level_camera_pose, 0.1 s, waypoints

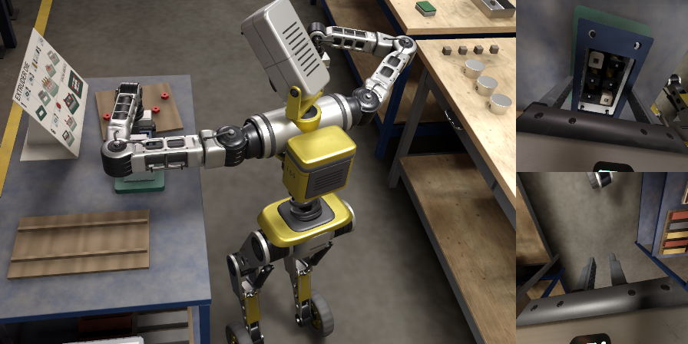R 250 1137 1588, 0 100 0, -96 0 -26, 24. L -327 1209 1319, 0 100 0, 99 0 14, 98. Base. Camera 1320, 4 71 71, 100 -6 0
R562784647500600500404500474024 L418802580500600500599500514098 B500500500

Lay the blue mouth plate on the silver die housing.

R562784647500600500404500473024 L418806580500600500599500514087
